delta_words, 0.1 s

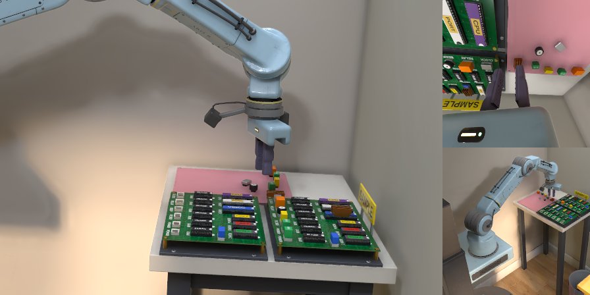R 94 349 1280, 3 100 1, -32 0 95, 21. Camera 416, 2 24 97, 100 -6 0

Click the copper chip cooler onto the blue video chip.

R right 24 down 16 away 14 cw 15 tipright 1
